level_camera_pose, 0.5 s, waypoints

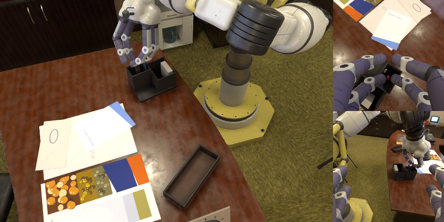R -92 684 1271, 31 41 -86, -92 -9 -38, 202, tips 29 -117 235, 29 116 235, -29 116 235, -29 -116 235. L -169 850 888, -24 87 -44, -87 0 49, 13, tips 29 20 233, 29 -19 233, -29 -19 233, -29 19 233. Camera 1025, -4 80 60, 100 5 0
R477671568531541414408491462202t500500500i500500500m500500500r500500500 L458713472476587456413500549013t500500500i500500500m500500500r500500500

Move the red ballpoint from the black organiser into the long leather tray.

L458716472475587457413500550015t500500501i500498501m500498501r500502501
